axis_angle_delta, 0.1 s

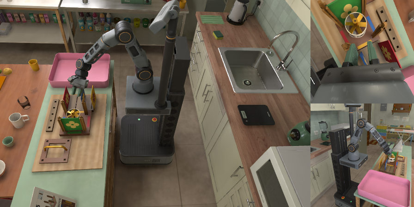R 484 161 207, 27 60 -76, 95 -28 12, 28. Base. Camera 106 1133 1336, -8 -62 -78, -100 4 7

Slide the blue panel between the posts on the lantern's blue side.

position: -0.5 -2.1 -0.3; rotation: -0.13 0.22 0.97 9.3
base: 0.0 0.0 0.0
